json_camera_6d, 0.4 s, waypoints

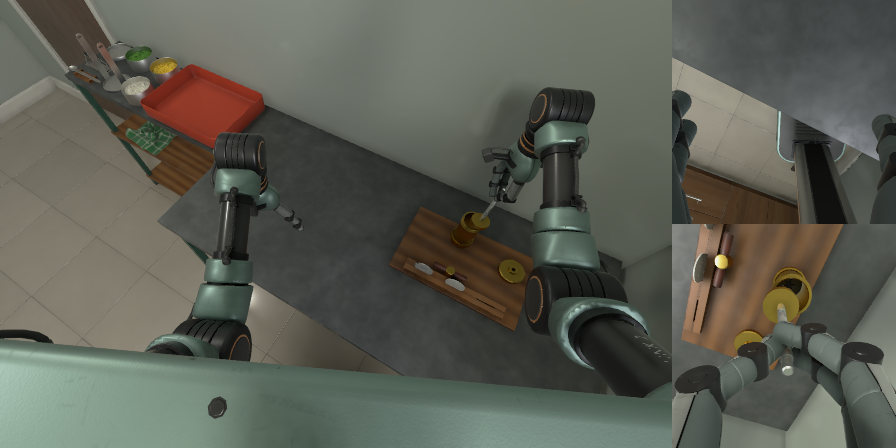R 374 -70 739, 0 51 86, 9 -86 50, 0, tips 0 -8 145, 12 1 144, -12 10 147. L -159 0 744, 0 50 86, 100 7 -4, 126, tips 0 75 145, 12 -74 147, -12 -74 147. Base. Camera 862, 0 -50 -87
{"right": {"position": [0.374, -0.070, 0.739], "rotation": [-0.996, -0.080, 0.045, 0.092, -0.859, 0.503], "gripper": 0.000, "thumb": [0.000, -0.008, 0.145], "index": [0.012, 0.001, 0.144], "middle": [-0.012, 0.010, 0.147]}, "left": {"position": [-0.159, 0.000, 0.744], "rotation": [0.084, -0.861, 0.501, 0.996, 0.073, -0.042], "gripper": 0.126, "thumb": [0.000, 0.075, 0.145], "index": [0.012, -0.074, 0.147], "middle": [-0.012, -0.074, 0.147]}, "base": [0.000, 0.000, 0.000]}

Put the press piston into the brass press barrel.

{"right": {"position": [0.368, -0.081, 0.746], "rotation": [-1.000, 0.018, -0.013, -0.022, -0.865, 0.501], "gripper": 0.000, "thumb": [0.000, 0.002, 0.140], "index": [0.012, -0.003, 0.142], "middle": [-0.012, -0.005, 0.141]}, "left": {"position": [-0.159, 0.001, 0.744], "rotation": [0.084, -0.861, 0.502, 0.996, 0.072, -0.043], "gripper": 0.126, "thumb": [0.000, 0.075, 0.145], "index": [0.012, -0.074, 0.147], "middle": [-0.012, -0.074, 0.147]}, "base": [0.000, 0.000, 0.000]}
